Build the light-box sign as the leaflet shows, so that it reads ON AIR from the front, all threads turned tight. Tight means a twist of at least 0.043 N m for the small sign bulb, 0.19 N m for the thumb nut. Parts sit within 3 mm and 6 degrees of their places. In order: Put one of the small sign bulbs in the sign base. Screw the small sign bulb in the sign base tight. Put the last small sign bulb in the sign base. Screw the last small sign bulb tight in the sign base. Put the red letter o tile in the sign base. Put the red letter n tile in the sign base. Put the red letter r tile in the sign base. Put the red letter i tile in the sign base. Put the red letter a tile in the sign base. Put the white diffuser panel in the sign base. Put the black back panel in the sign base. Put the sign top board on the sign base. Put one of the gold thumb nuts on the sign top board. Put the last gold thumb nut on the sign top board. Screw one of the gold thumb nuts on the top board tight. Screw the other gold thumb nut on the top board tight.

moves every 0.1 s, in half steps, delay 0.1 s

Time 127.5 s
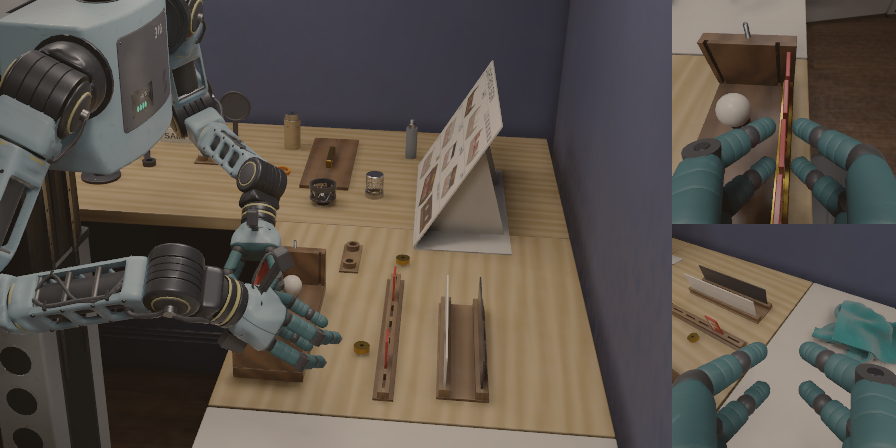C526 R496670518575557532540500408024t519480631i519520631m481520631r481480631e383655521 L468704602496563422400501506012t518514631i519486631m481486631r481514631e432660710

L499414502
L497396501
L497400501
L497420501
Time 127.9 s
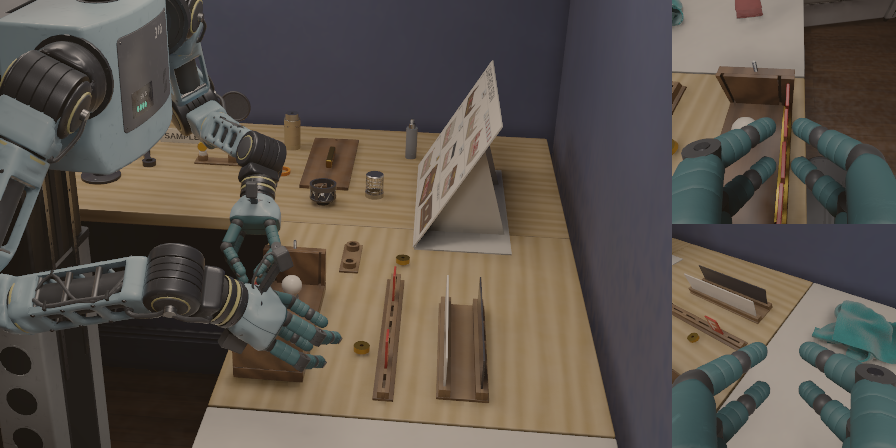C526 R496670518575557532540500408024t519480631i519520631m481520631r481480631e383655521 L468689602496563422400501506012t518514631i519486631m481486631r481514631e433660711

L497452501
L499476502
hold
hold
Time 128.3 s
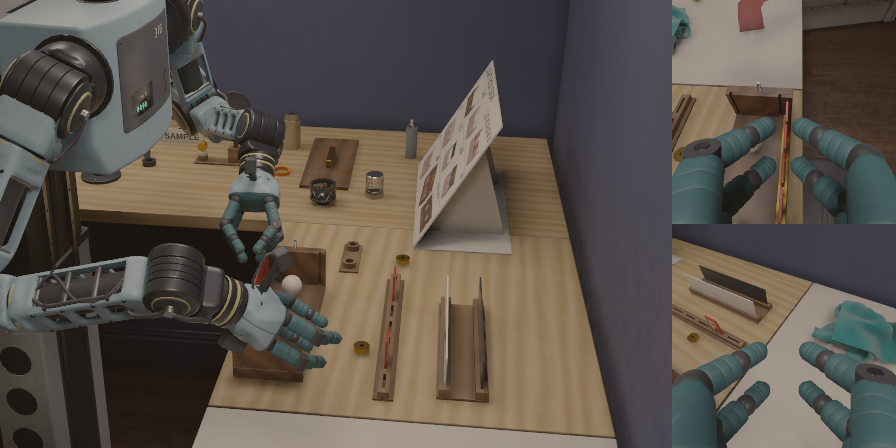C526 R496670518575557532540500408024t519480631i519520631m481520631r481480631e383655521 L468681602496563422400501506012t518514631i519486631m481486631r481514631e435659711

hold
B500500499
B500503492
B499507478
B499512462
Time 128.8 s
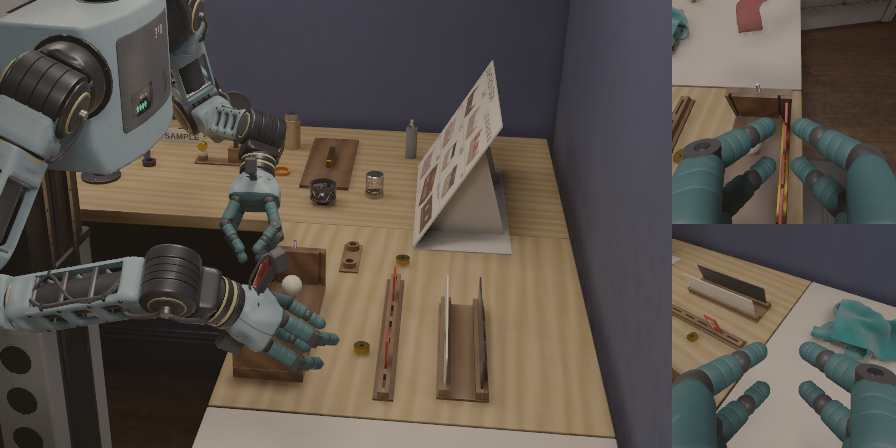C526 R494670517576557531538500408024t519480631i519520631m481520631r481480631e382655521 L468681601495563422400501508012t518514631i519486631m481486631r481514631e436659711

B499516449
B499519439
B499521433
B499522431
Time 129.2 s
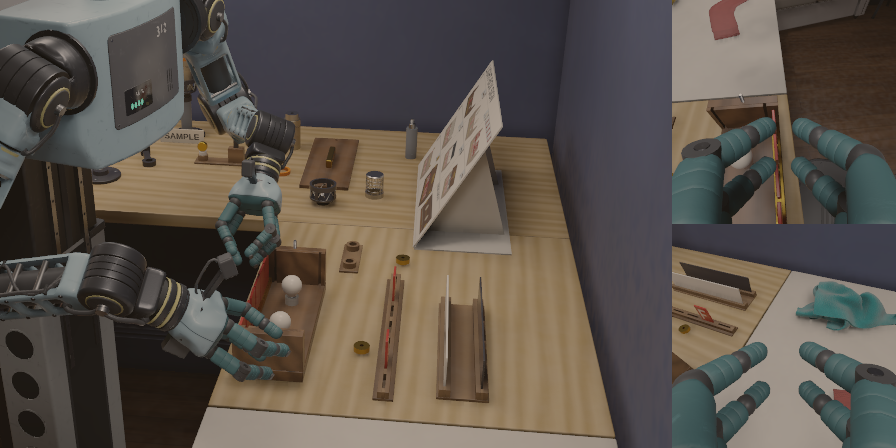C526 R478670511580557518523500403024t519480631i519520631m481520631r481480631e369655532 L465681598482563424403501524012t518514631i519486631m481486631r481514631e450659712

B499522432
B499520437
B499516447
B499512460
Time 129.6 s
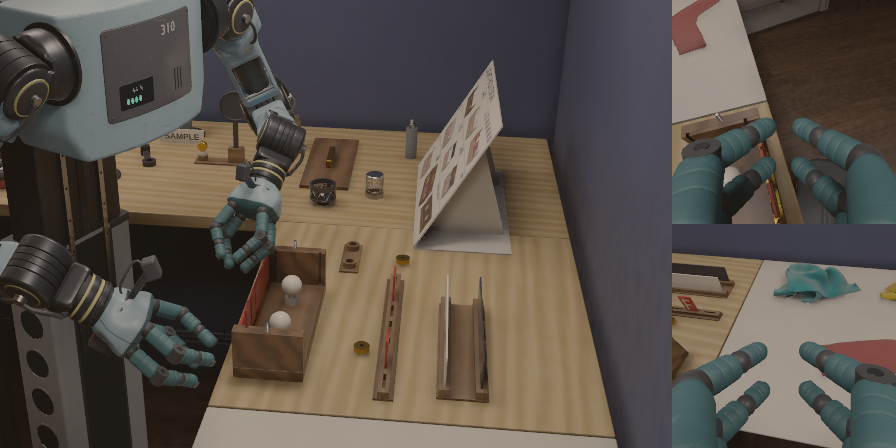C526 R457670507582557502503500400024t519480631i519520631m481520631r481480631e354655549 L462681595467563429410501543012t518514631i519486631m481486631r481514631e469659709

B499508474
B500504489
hold
hold
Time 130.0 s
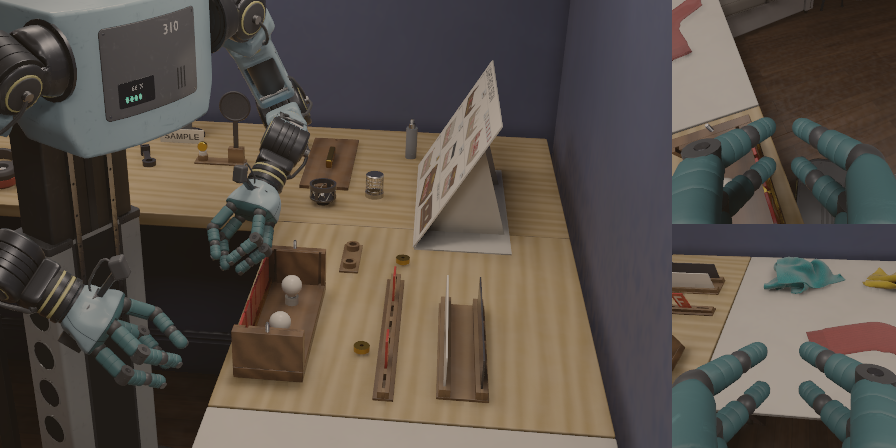C526 R449670506582557497496500400024t519480631i519520631m481520631r481480631e349655558 L461681594463563431413501549012t518514631i519486631m481486631r481514631e478659707

hold
hold
hold
L527500501508498498500t500501500i500499500m500499500r500501500
L558500498518494496500
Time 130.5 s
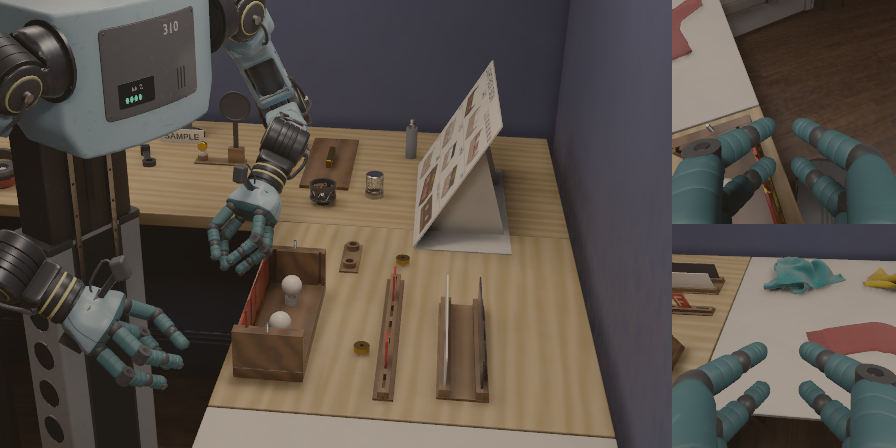C526 R450670506582557497496500400024t519480631i519520631m481520631r481480631e349655557 L461681594463563431412501548012t518514631i519486631m481486631r481514631e477659707

L593500497528492495500
L615502496534488492500t500501500
L629502494540488490500
L634500495541486488500
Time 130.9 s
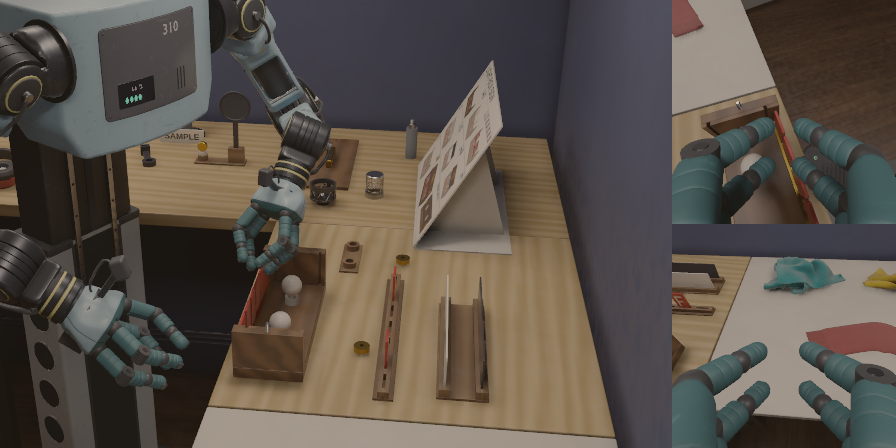C526 R450670506582557497496500400024t519480631i519520631m481520631r481480631e349655557 L474682594467573439411497545014t518515631i519485631m481485631r481515631e485659701

L635500493541484488500
L634500495539484487500
L634500495540484486500
L634500495538484485500
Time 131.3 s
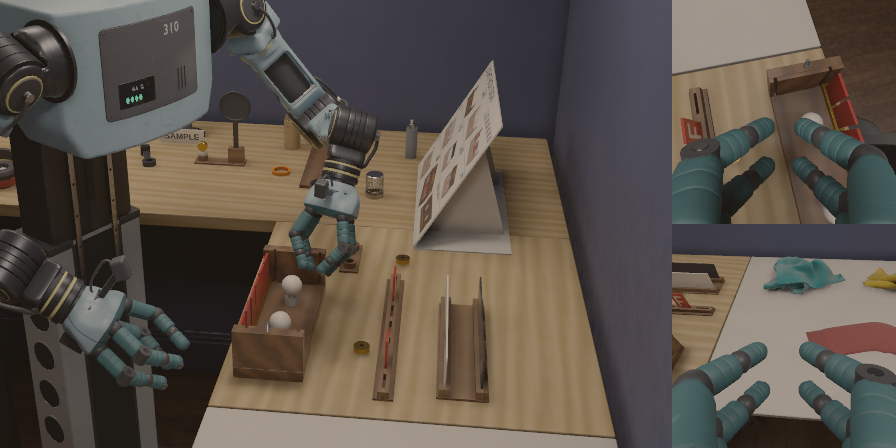C526 R450670506582557497496500400024t519480631i519520631m481520631r481480631e349655557 L498683593476587457407492536015t518516631i519485631m481485631r481515631e496657689

L635502496539482483500
L636502494538482482500
L636502494539482480500
L632506494537482479500
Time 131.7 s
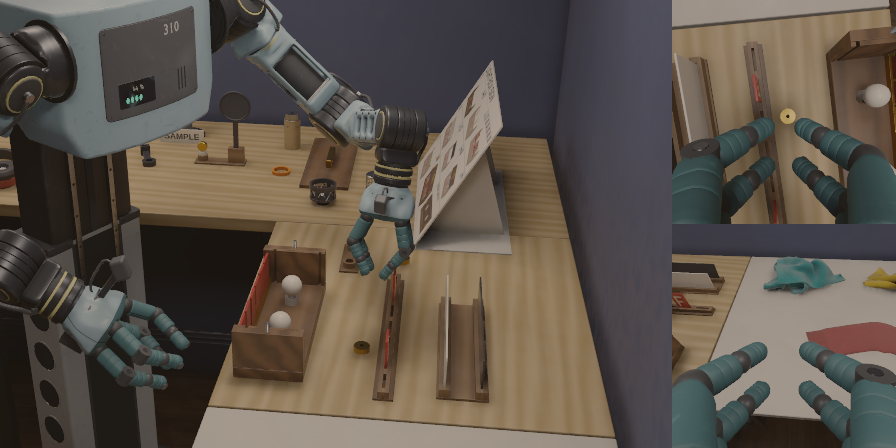C526 R450670506582557497496500400024t519480631i519520631m481520631r481480631e349655557 L522684592487596477403493524015t518516631i519485631m481485631r481515631e506650676

L619524496531484481500
L600546497526486482500
L567562499517490486500
L534566501
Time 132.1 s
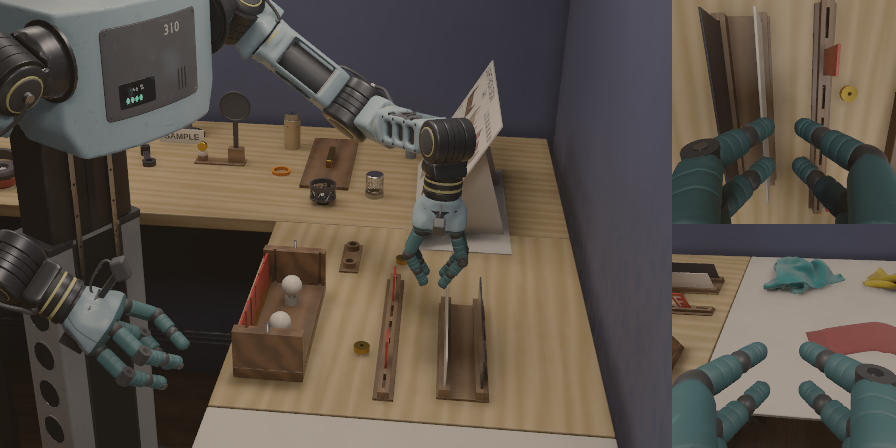C526 R450670506582557497496500400024t519480631i519520631m481520631r481480631e349655557 L543687592497600496401498514015t518516631i519485631m481485631r481515631e511643663

L510548503
hold
hold
hold
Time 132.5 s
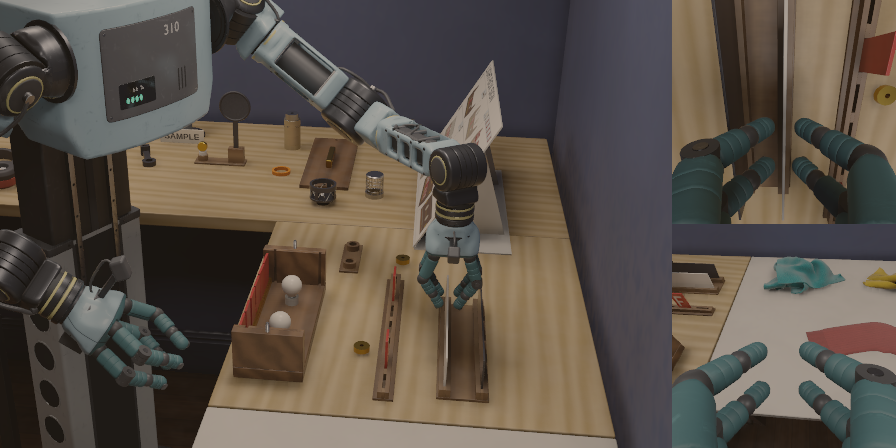C526 R450670506582557497496500400024t519480631i519520631m481520631r481480631e349655558 L548696592500600500401500511015t518516631i519485631m481485631r481515631e511643659

L499502502
hold
L499508502
L499520502
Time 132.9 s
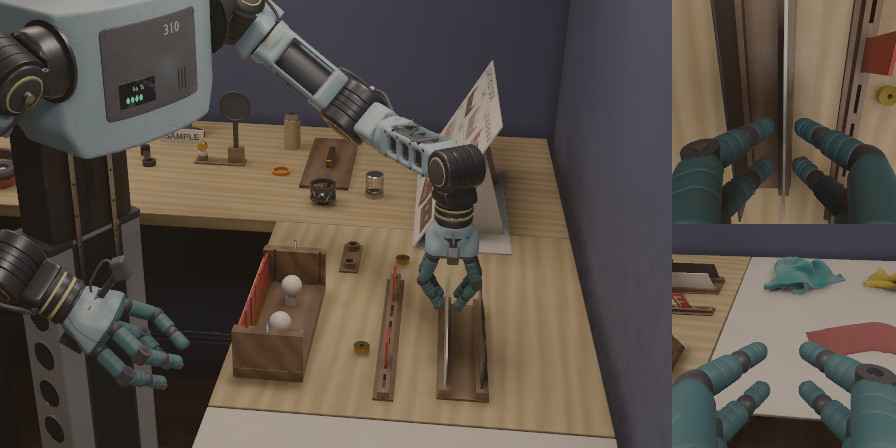C526 R450670506582557497496500400024t519480631i519520631m481520631r481480631e349655557 L548696592501600499401501511015t518516631i519485631m481485631r481515631e510643660

L498530503
L498536503
L499532502t500495500i500506500m500505500r500494500
L499522502
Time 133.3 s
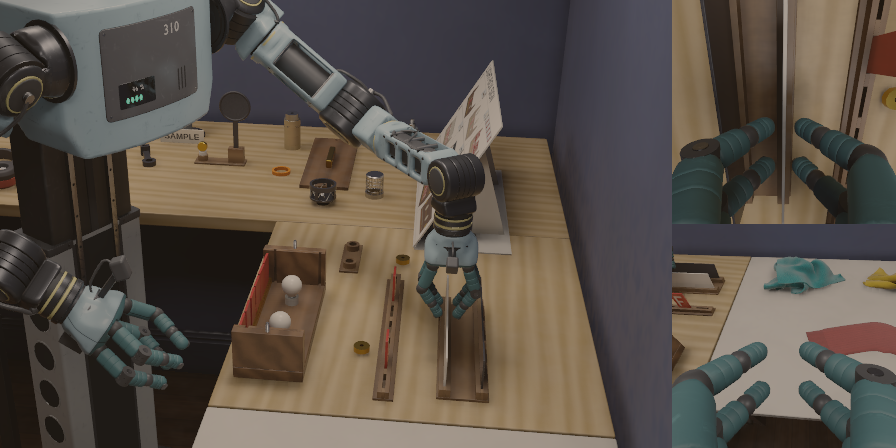C526 R450670506582557497496500400024t519480631i519520631m481520631r481480631e349655557 L548701592501600500401501512015t518516631i519485631m481485631r481515631e509644659

L499512502500500500500t500495500i500506500m500505500r500494500
Lt500495500i500506500m500505500r500494500
Lt500495500i500506500m500505500r500494500
Lt500495500i500503500m500505500r500498500
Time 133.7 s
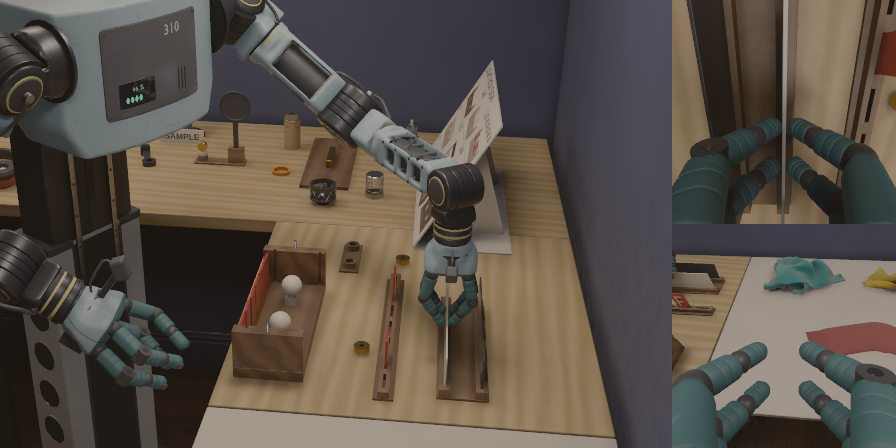C526 R450670506582557497496500400024t519480631i519520631m481520631r481480631e349655557 L548704592501600500401501511003t518510631i519491631m481490631r481509632e509645658

Lt500498499i500505497m500504498r500494497
Lt500493496i500515492m500513493r500485492
L499496502t500487493i500523487m500521488r500477487
L499472502t500485492i500525486m500523487r500475486
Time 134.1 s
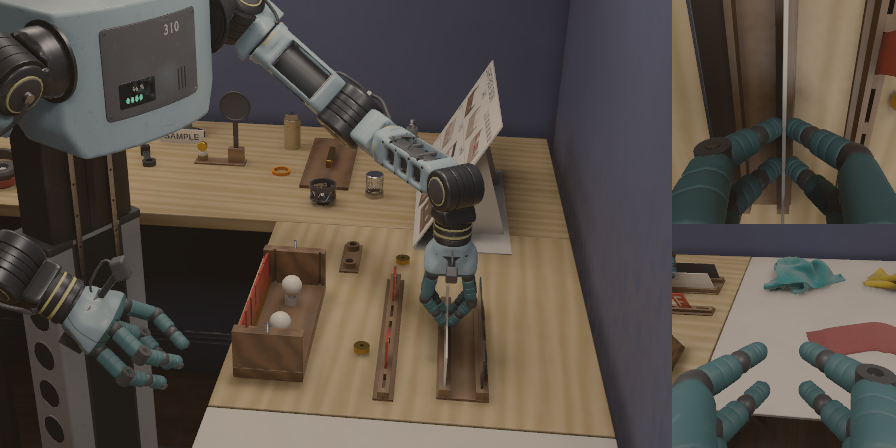C526 R450670506582557497496500400024t519480631i519520631m481520631r481480631e349655557 L548704592501600500401501511000t518507631i519493631m481493631r481507631e509645658

L499442502i500524486
L499410502r500476486
L496388503
L478382502
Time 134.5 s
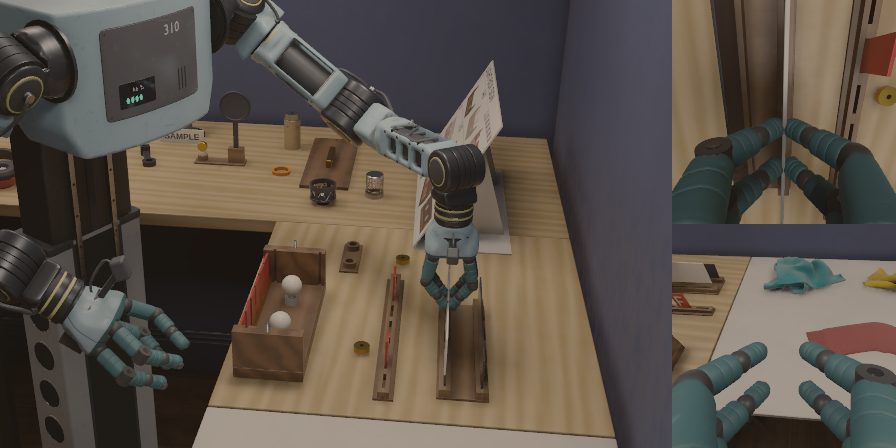C526 R450670506582557497496500400024t519480631i519520631m481520631r481480631e349655557 L548694592501600499401501511000t518507630i519494631m481493631r481506631e510643659

L453392499e514480503
L421424494e509492509
L391460494e507494516
L373484498501502503500e511494522
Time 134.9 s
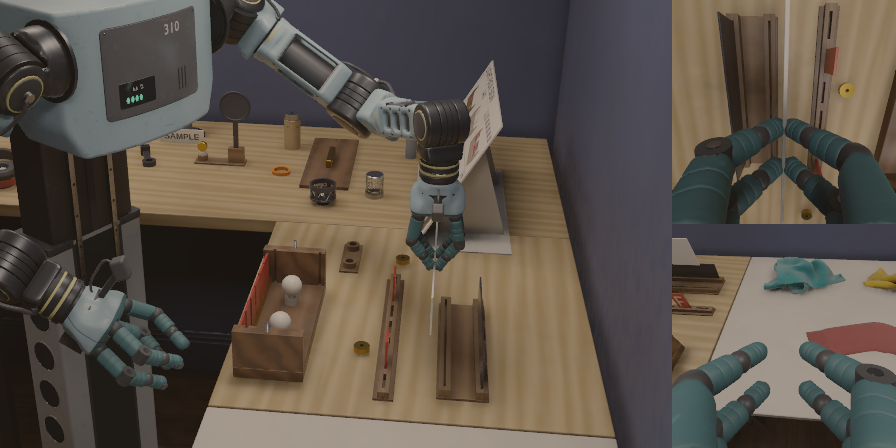C526 R450670506582557497496500400024t519480631i519520631m481520631r481480631e349655558 L539677591502600499401502511000t518507630i519494631m481493631r481506631e513640661

L366496505e514486524
L366500514e518480526
L367500524e520474525
L369502534e518476521
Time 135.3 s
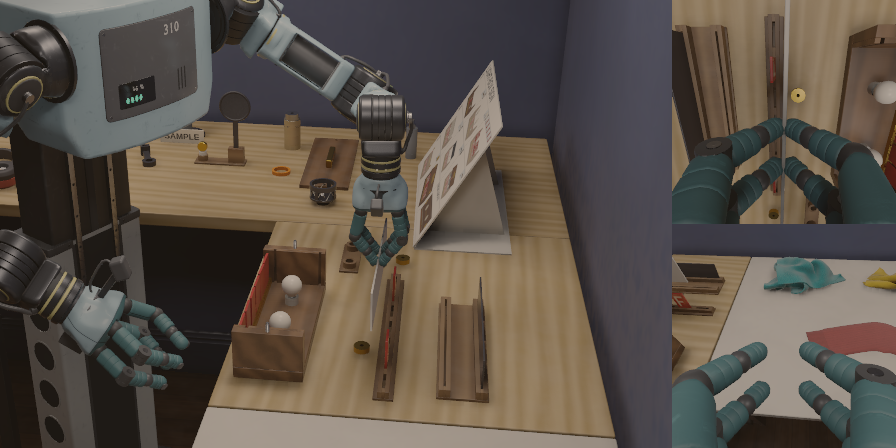C526 R450670506582557497496500400024t519480631i519520631m481520631r481480631e349655557 L516676591502600499401502512000t518507630i519494631m481493631r481506631e515638665

L371502542e514478517
L372500548e508488511
L372500552e507488504
L372500552e503496495
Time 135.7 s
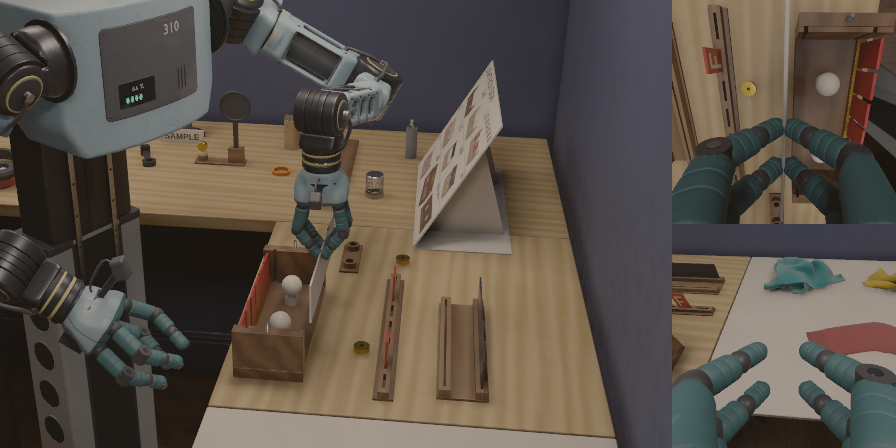C526 R450670506582557497496500400024t519480631i519520631m481520631r481480631e349655557 L494676597502600499401502512000t518507630i519494631m481493631r481506631e517635669

L380504550e503492486
L404520540e498500487
L433534529
L462534518
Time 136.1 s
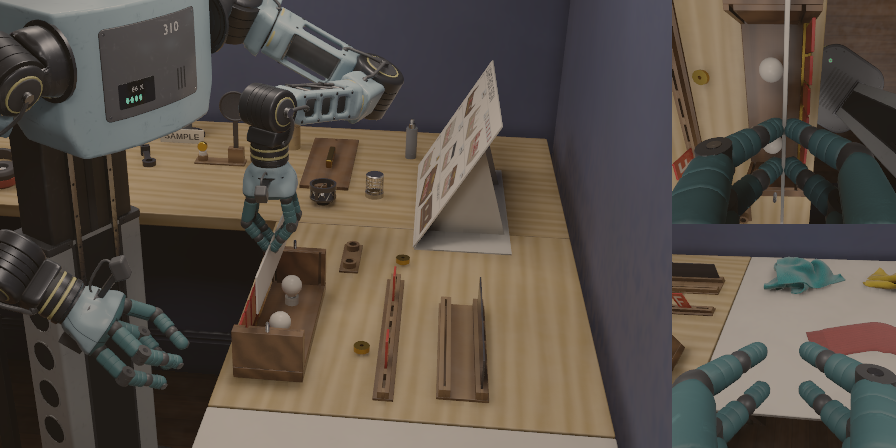C526 R450670506582557497496500400024t519480631i519520631m481520631r481480631e349655557 L475678604501600499401501512000t518507630i519494631m481493631r481506631e518634667

L483522509
L495512504501500503500
hold
hold
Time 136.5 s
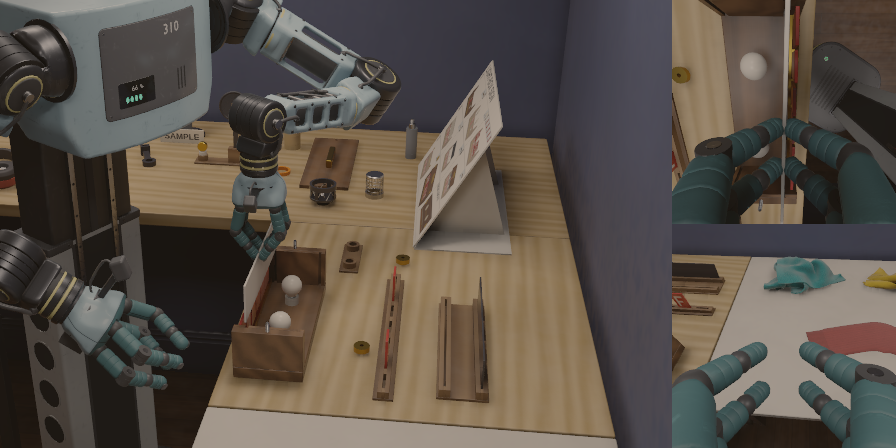C526 R450670506582557497496500400024t519480631i519520631m481520631r481480631e349655557 L472682606500600500401500512000t518507630i519494631m481493631r481506631e517636667

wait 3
L500500504501498498500
L500502504
L498504503
L499508502
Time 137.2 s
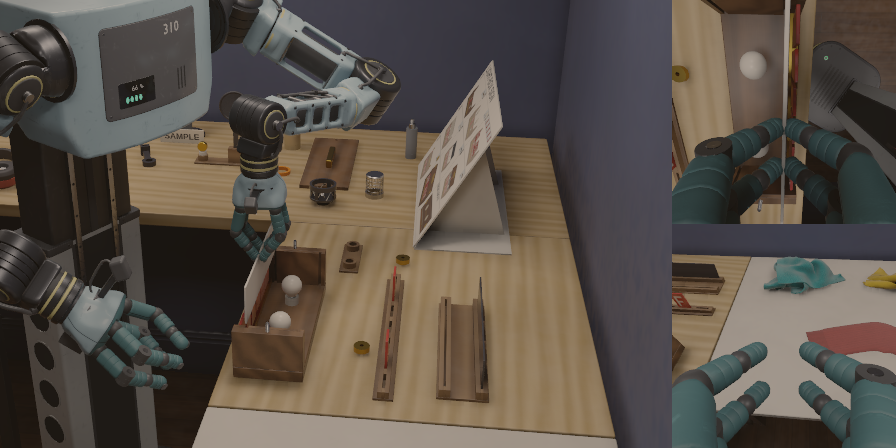C526 R450670506582557497496500400024t519480631i519520631m481520631r481480631e349655557 L472682606500600500401500512000t518507630i519494631m481493631r481506631e516636667

L499508502
L501508503
L501508503
L501510503
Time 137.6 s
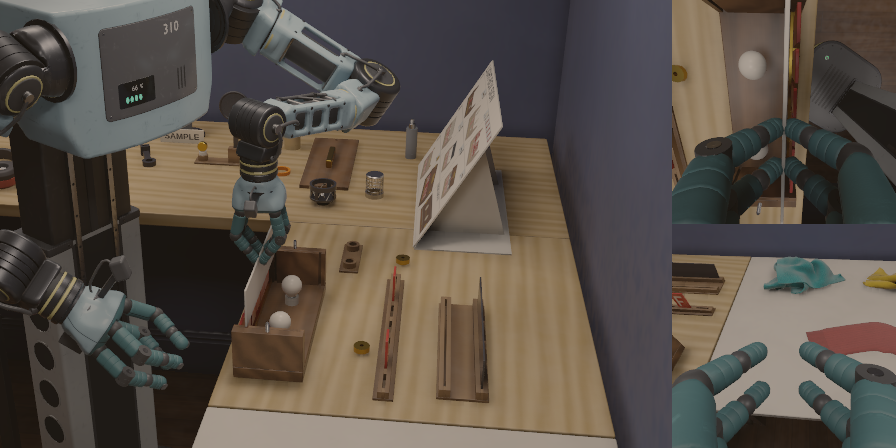C526 R450670506582557497496500400024t519480631i519520631m481520631r481480631e349655557 L472684606500600501401500512000t518507630i519494631m481493631r481506631e516637667

hold
L498504503
hold
hold
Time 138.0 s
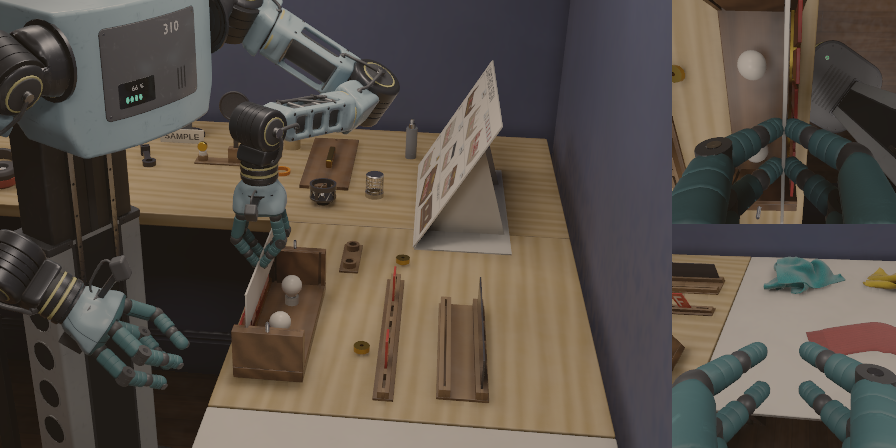C526 R450670506582557497496500400024t519480631i519520631m481520631r481480631e349655557 L472685606500600501401500511000t518507630i519494631m481493631r481506631e516637668

hold
L499512502
L499524502
L499534502
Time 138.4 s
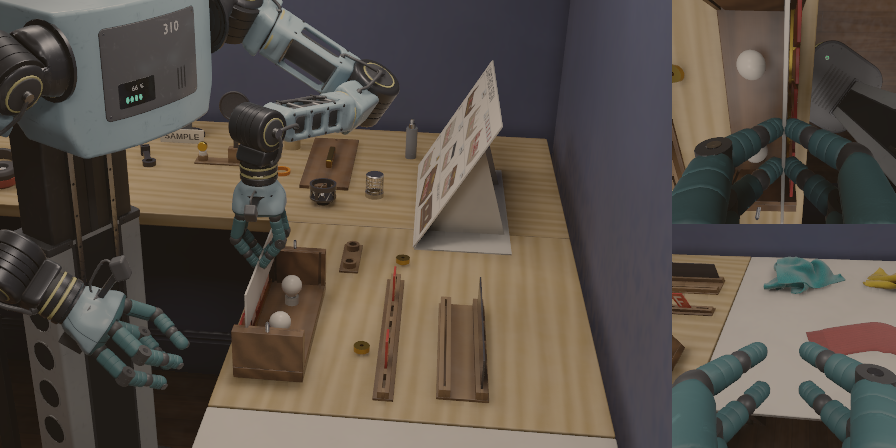C526 R450670506582557497496500400024t519480631i519520631m481520631r481480631e349655557 L472686606500600501401500511000t518507630i519494631m481493631r481506631e516637668

L501536503
L501536503
L500534504
L498528503
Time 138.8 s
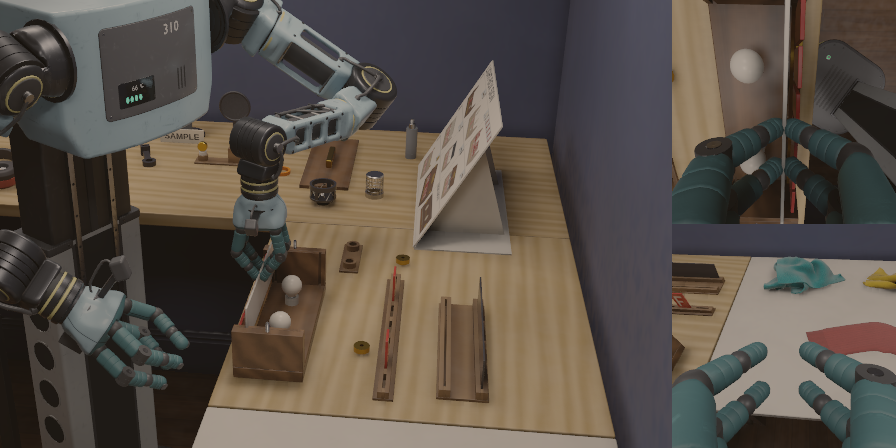C526 R450670506582557497496500400024t519480631i519520631m481520631r481480631e349655557 L472692606500600501401500511000t518507630i519494631m481493631r481506631e515639669

L499520502
hold
hold
hold
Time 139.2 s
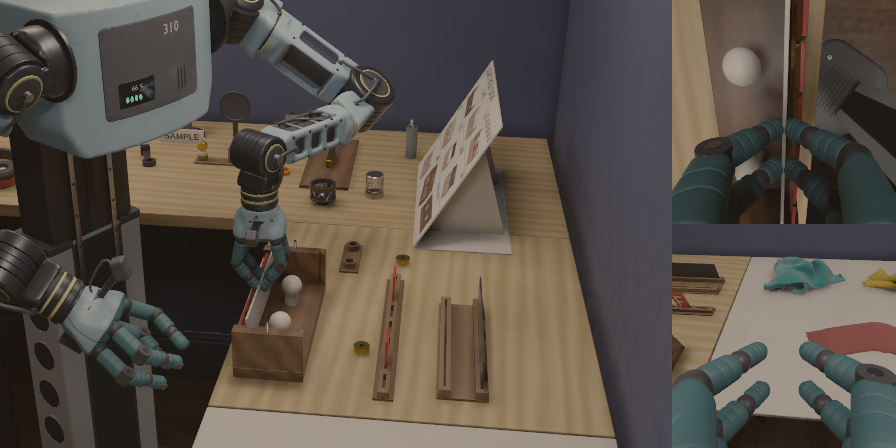C526 R450670506582557497496500400024t519480631i519520631m481520631r481480631e349655557 L472696606500600501401500511000t518507630i519494631m481493631r481506631e514640669

hold
Lt500493497i500512494m500512494r500487494
Lt500501500i500501500m500499500r500499500
Lt500502500i500498500m500498500r500502500
Lt500504500i500496500m500496500r500504500
Lt500506500i500493499m500495500r500507499
Lt500506500m500495500r500507499
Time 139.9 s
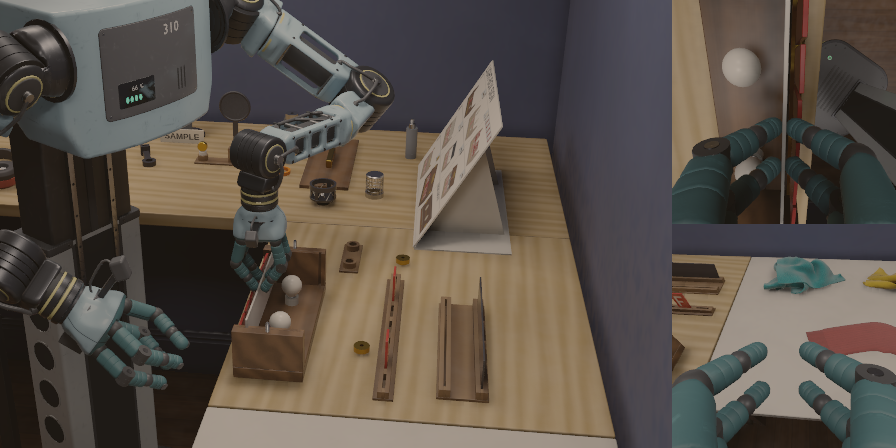C526 R450670506582557497496500400024t519480631i519520631m481520631r481480631e349655557 L472696606500600501401500511002t518509631i519491631m481490631r481509632e514641669

Lt500503501i500496500m500497500r500504500
Lt500501500
hold
hold
L503474502497500501500
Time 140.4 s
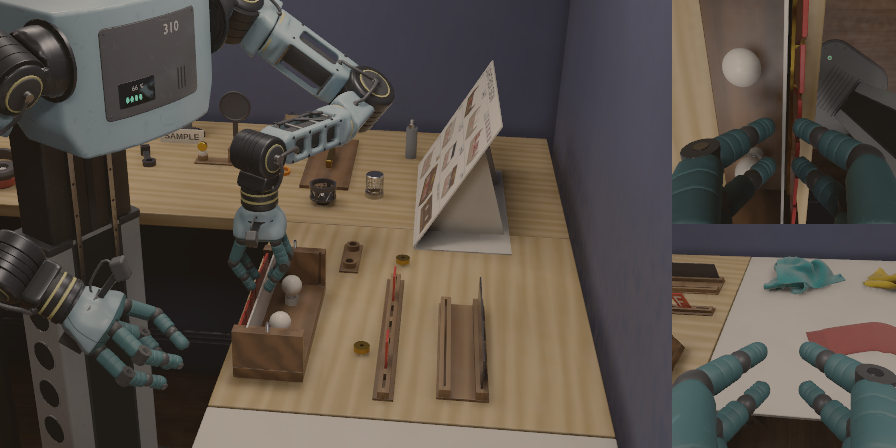C526 R450670506582557497496500400024t519480631i519520631m481520631r481480631e349655557 L472696606500600501401500511013t518514631i519485631m481486631r481514631e514640669

L513448501496500500500t500501501i500499500m500498500r500501500
L544434495488500500500e527462526
L578440488480500503500t500501500m500499500
L608460483473500503500
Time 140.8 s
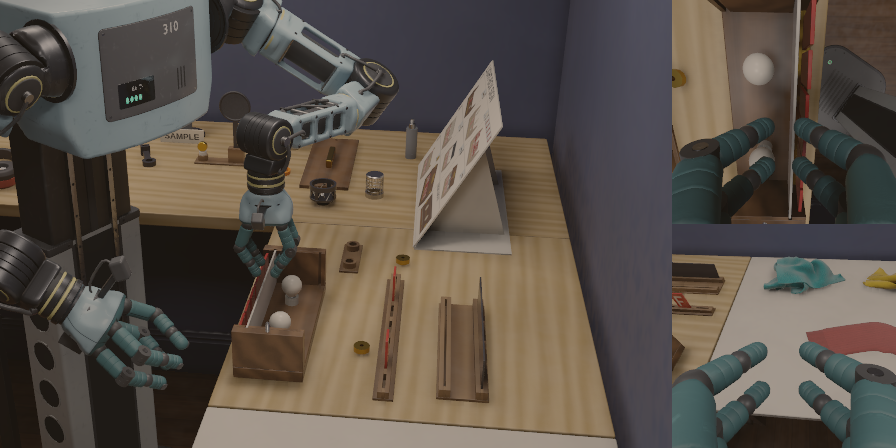C526 R450670506582557497496500400024t519480631i519520631m481520631r481480631e349655557 L477688605500600496401501511014t518515632i519485631m481485631r481515631e516638671

L624478480469500503500
L631492479466500504500
L632498478466500504500
L632500478466500504500
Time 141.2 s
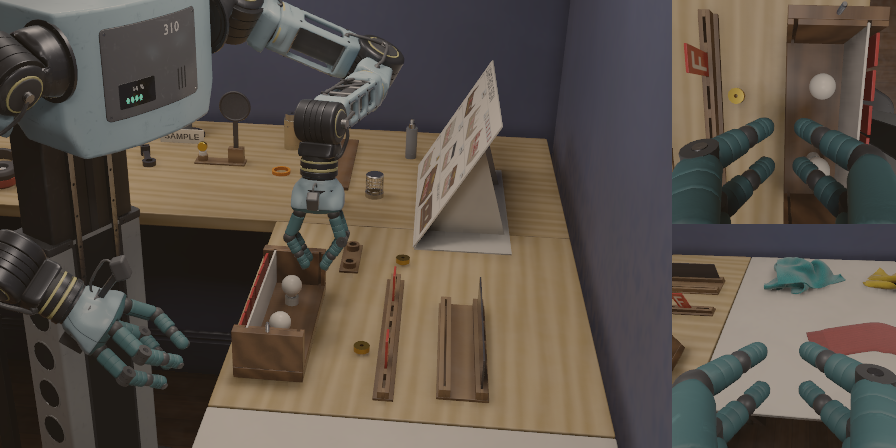C526 R450670506582557497496500400024t519480631i519520631m481520631r481480631e349655557 L497684601497598478401500511015t518516631i519484631m481485631r481515631e519630685

L632502478467500502500
L635502477465500501500e497482537
L635502477464500503500
L635500477464500503500
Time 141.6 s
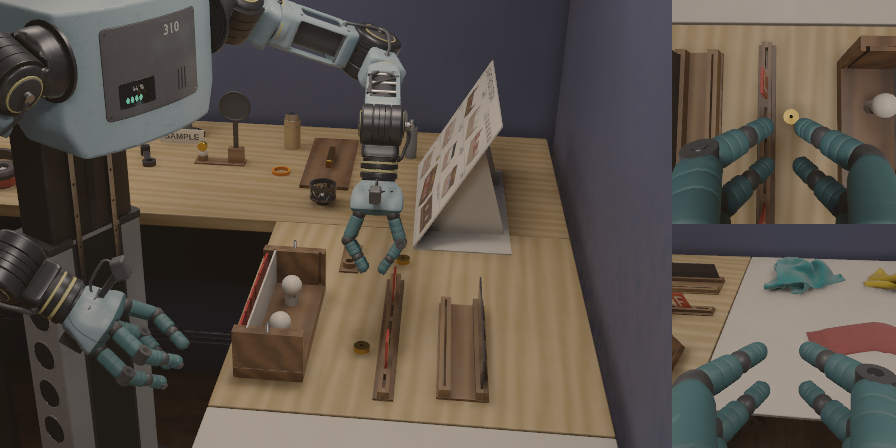C526 R450670506582557497496500400024t519480631i519520631m481520631r481480631e349655557 L520684596495591460401500512015t518516631i519484631m481485631r481515631e518627694

L633500476464500503500
L632502478465498501500
L630506477467498502500
L623520477469498503500
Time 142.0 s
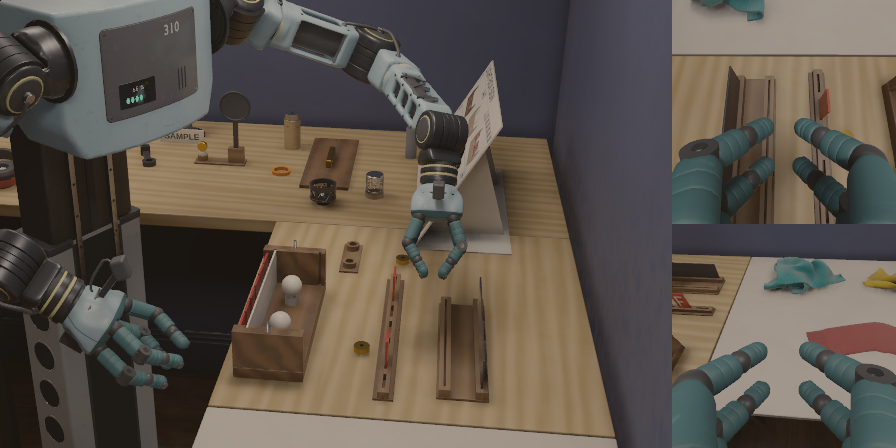C526 R450670506582557497496500400024t519480631i519520631m481520631r481480631e349655557 L544684592493581442401500512015t518516631i519484631m481485631r481515631e518627694

L607534480471500502500
L570554486479500500500
L533562494
L508548498496498500500
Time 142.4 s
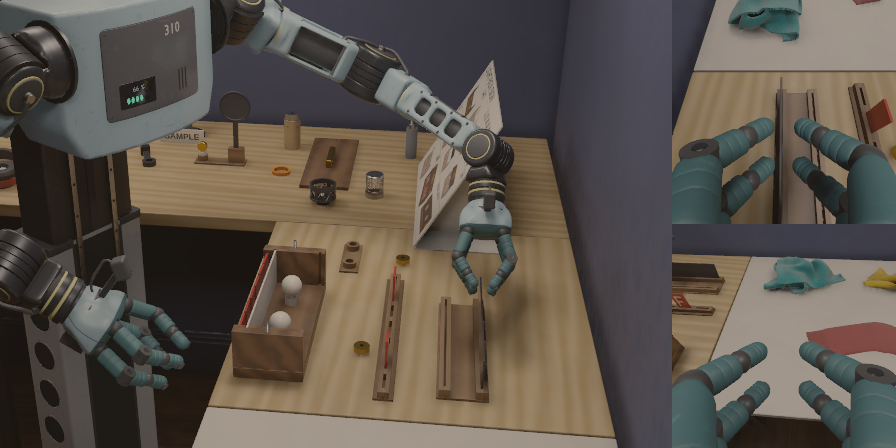C526 R450670506582558497496500400024t519480631i519520631m481520631r481480631e349655557 L561690589492571430401501512015t518516631i519484631m481485631r481515631e517633686

L497526501
hold
hold
hold
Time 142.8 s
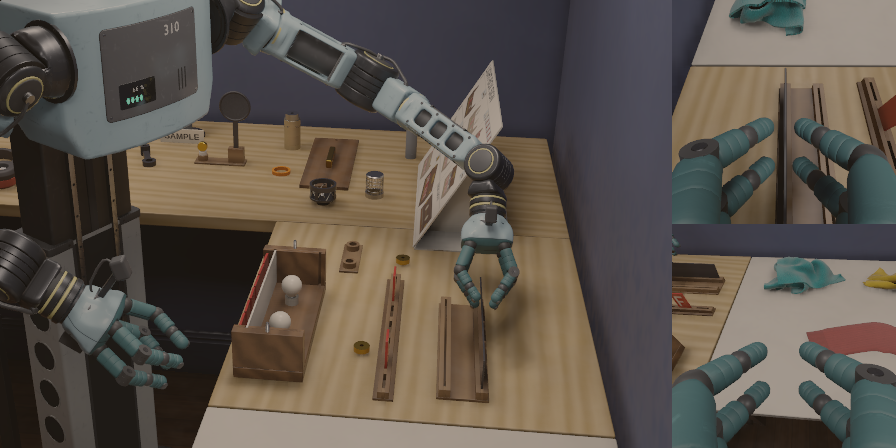C526 R450670506582557497496500400024t519480631i519520631m481520631r481480631e349655557 L562695588492570429401501512015t518516631i519484631m481485631r481515631e516636683

hold
L497514501
L497528501
L497542501
L497548501
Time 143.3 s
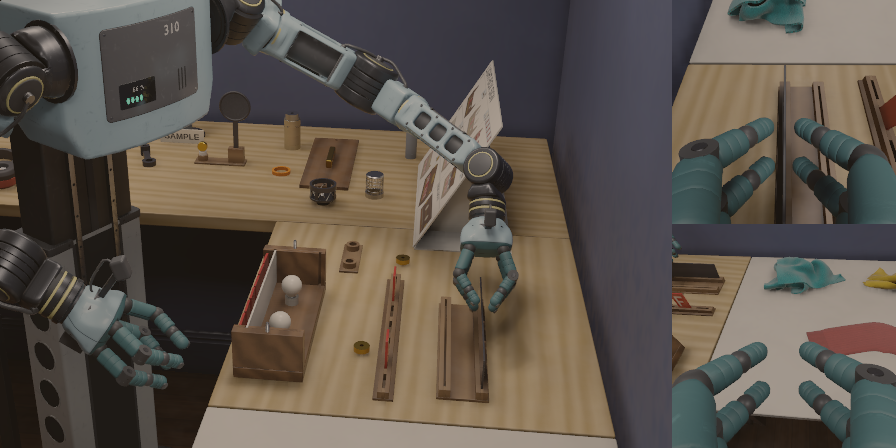C526 R450670506582557497496500400024t519480631i519520631m481520631r481480631e349655557 L561697588492570429401501511015t518516631i519484631m481485631r481515631e516637682

L497548501
L499544502t500496500i500505500m500505500r500494500
L499532502
L499518502t500496500i500505500m500505500r500494500
